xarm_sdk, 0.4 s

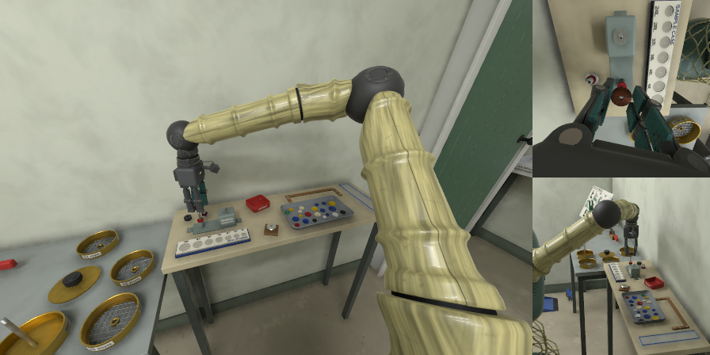R 686 -16 109, 1 1 -100, -91 41 0, 31. Camera 135 -36 465, 82 -35 -46, -39 -92 0
arm.set_servo_cartesian([685.5, -16.3, 108.8, -179.9, 0.5, -114.2])
arm.set_gripper_position(237)

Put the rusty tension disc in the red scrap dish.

arm.set_servo_cartesian([702.9, -96.0, 123.2, -179.8, 0.4, -133.6])
arm.set_gripper_position(194)
